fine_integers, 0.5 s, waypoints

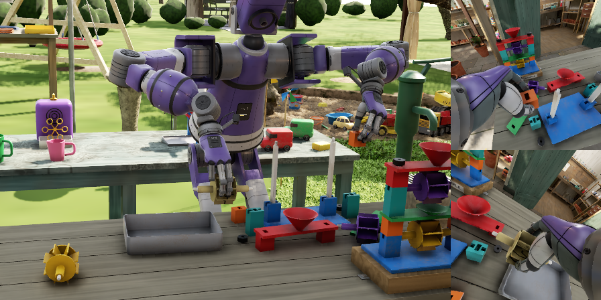R 588 -262 142, 2 5 -100, 99 -10 2, 55, tips 15 13 124, 23 87 125, 6 80 124, -10 43 56. L 517 175 245, 1 -41 -91, -100 -3 0, 25, tips 16 -27 124, 23 -67 125, 6 -67 125, -10 -43 55. Base. Camera 2098 -792 665, -91 32 -25, 32 95 4
58762,-26198,14203,-23178,-20880,-804,5543,1535,1289,12422,2304,8665,12497,625,8000,12435,-1009,4304,5581,51687,17529,24528,20198,-19633,4337,2471,1560,-2697,12401,2344,-6657,12492,645,-6679,12490,-998,-4279,5525,0,0,0

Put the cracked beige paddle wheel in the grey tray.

57317,-36825,12732,-23231,-20721,-712,4074,1693,3225,12137,2193,7330,12488,561,7545,12392,-1006,4266,5615,51662,17535,24529,20205,-19635,4330,973,1765,-4612,11807,2205,-5574,12159,602,-5795,12178,-996,-4283,5518,1,-3,1
